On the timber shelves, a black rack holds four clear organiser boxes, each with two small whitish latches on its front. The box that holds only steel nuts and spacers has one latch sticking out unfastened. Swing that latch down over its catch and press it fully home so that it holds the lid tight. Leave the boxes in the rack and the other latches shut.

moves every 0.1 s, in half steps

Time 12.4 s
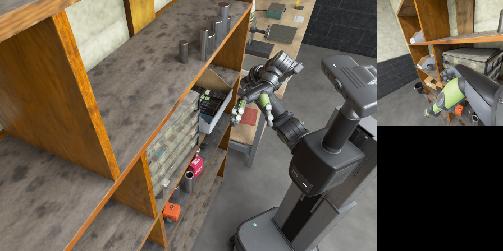C547 R545639383500559419400493495084t516498613i525600610m507602614r489602610l471598591e568674474

R502500498
R496504493502504502500
R489512486507508503500
R481522475513516503500
R472532465517522505500
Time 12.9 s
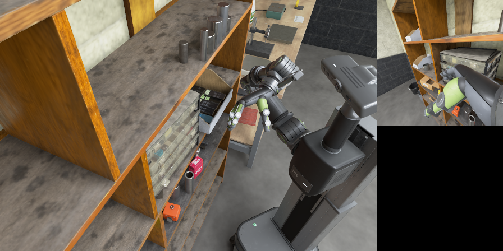C547 R542643380493564423400491502084t516498613i525600610m507602614r489602610l471598591e567672473

R467540458520528506500
R462548453522532506500
R459552451524534507500
R459552451524532507500
R460552453524532507500
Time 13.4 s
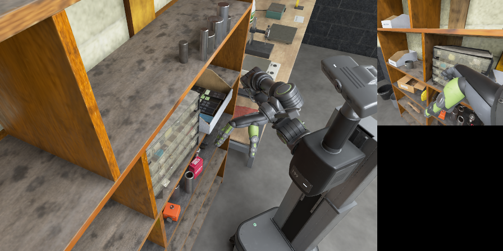C547 R531655370471576442405483526084t516498613i525600610m507602614r489602610l471598591e564662462

R458554456524534507500
R456556454524534509500
R456558454522532510500
R456560454522532510500
R456560456522534510500
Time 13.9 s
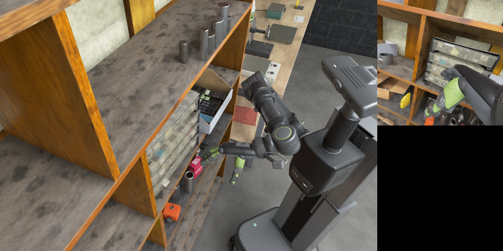C547 R519670360452582470417469547084t516498613i525600610m507602614r489602610l471598591e561653442

R456562456523534512500
R456564456523532512500e510486392
R459562460521530512500e522490391
R462558465521528512500e521502394
R470548472516524509500e519510406
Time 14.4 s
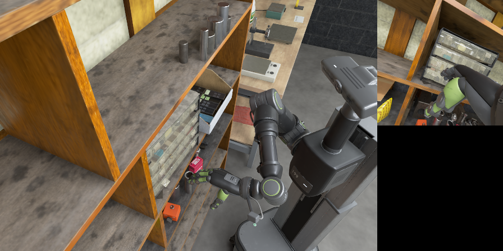C547 R508686351440580500436451559084t516498613i525600610m507602614r489602610l471598591e564650414

R477536480512518508500e519512427
R487520488507510505500e515508456
Re508504480
R502500500
hold
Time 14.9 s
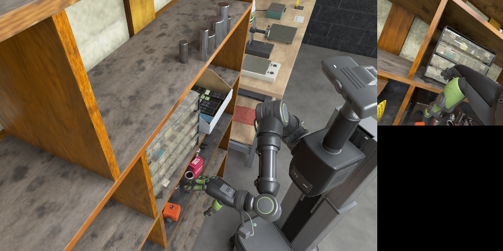C547 R505690349438578508441447561084t516498613i525600610m507602614r489602610l471598591e567652404

hold
hold
hold
R502498500500502500500
hold
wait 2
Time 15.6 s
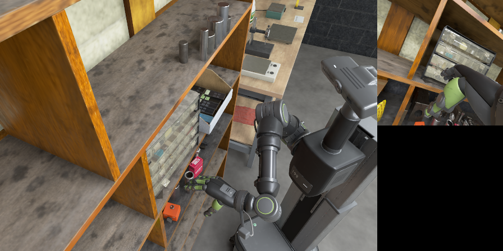C547 R505690348438578508442447562084t516498613i525600610m507602614r489602610l471598591e567652404

Rt506503501i500503499m500501500
Rt532522500i501508497m500508498r500503499
Rt551547488i502521488m499521491r498513494l497504498
Rt547568470i503525483m499527486r496521487l494508495
Rt516575458i503524481m498526484r494526481l490513489
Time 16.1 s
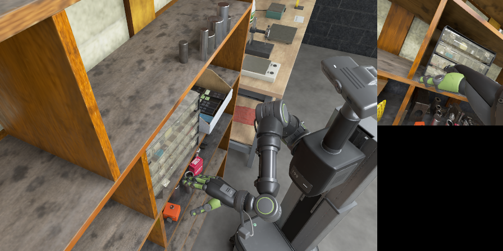C547 R505690348438578508442447562059t572548598i527622597m506625605r486615603l467602588e567652404

Rt491557465i502515485r495519484l490513487
Ri501503496m499509493l494506493
Rt489511494r499503496
Rt493500504i501495505m500478513r500493506l499500499
Rt491491511i502489509m500432511r502453517l501480511
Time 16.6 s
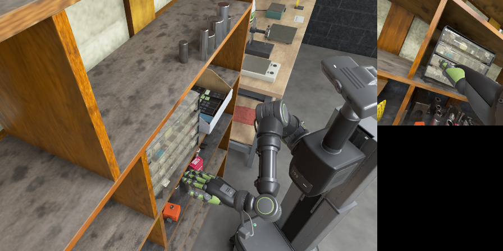C547 R505690348438578508442447562020t557590573i529625595m505626604r482626594l460609582e567652404

Rt484485515i502482512m501413479r505420496l509447506
Rt478483512i502485509m501433456r505424464l513434481
Rt484488508i501491505r505456451l511453462
Rt491494502r502489466l506481467
Rt497496501i500499500l503498485
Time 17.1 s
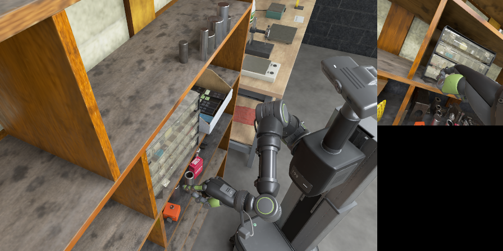C547 R505690348438578508442447562000t535573587i530605608m506546567r488543560l473542558e567652404

Rt498498500i500499500m500500495r500500496l501500496
R493500508i500501499r500500498l501501496
R477504517
R463508526i500503498
R452512533i500503498
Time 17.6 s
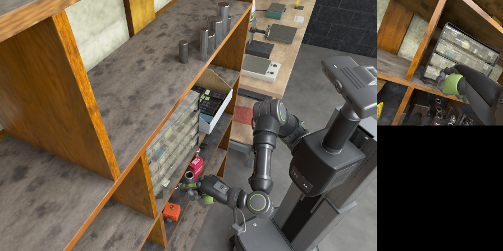C547 R500691352438578508442447562000t534571588i530602609m506546563r488544557l474543553e565653406

R451516531
R456518525
R471524516
R486530509i501503498
R495530503i501503498
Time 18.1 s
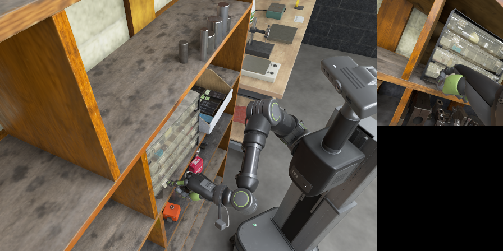C547 R491697357438578508442447561000t534571588i530601609m506546563r488544557l474543553e561655409

R496526503i501503498
R488520509i500503497
R471514518i500504497
R470510521i500503496
R479504515i500506496
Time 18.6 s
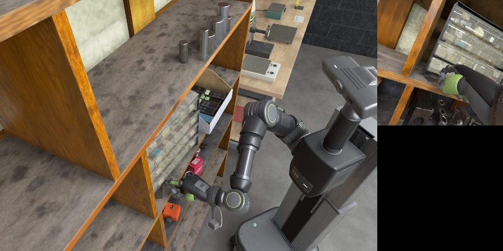C547 R487701360438578508442447561000t534571588i530602607m506546563r488544557l474543553e559656409

Ri500504497
Ri500504498
hold
Ri501505498
Ri500503499
R515496493i501505499
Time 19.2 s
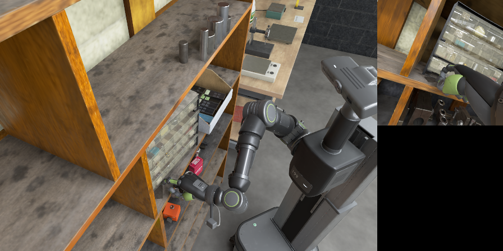C547 R486701360438578508442447562000t534571588i530603606m506546563r488544557l474543553e558657410

R535494482i500503500
R564488464i500500501
R586480452i500497502
R588476451i500498502
R577478457i500499501
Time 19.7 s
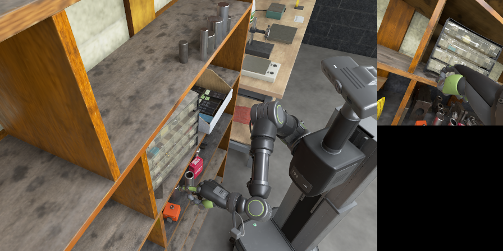C547 R503697351438578508442447561000t534571588i530605607m506546563r488544557l474543553e563654405

R552486473e526488478
R524492487e518492488
hold
hold
hold
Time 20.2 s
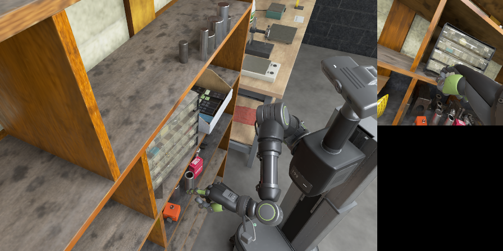C547 R508696348438578508442447562000t534571588i530604607m506546563r488544557l474543553e567653402

hold
hold
hold
hold
hold
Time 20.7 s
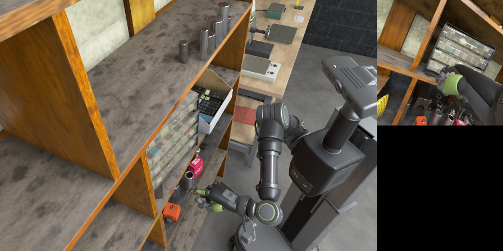C547 R508696348438578508442447562000t534571588i530604607m506546563r488544557l474543553e567653402

hold
hold
hold
hold
hold
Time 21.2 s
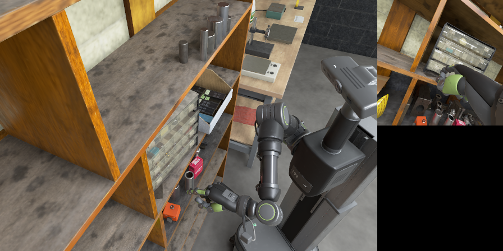C547 R508696348438578508442447562000t534571588i530604607m506546563r488544557l474543553e567653402

done
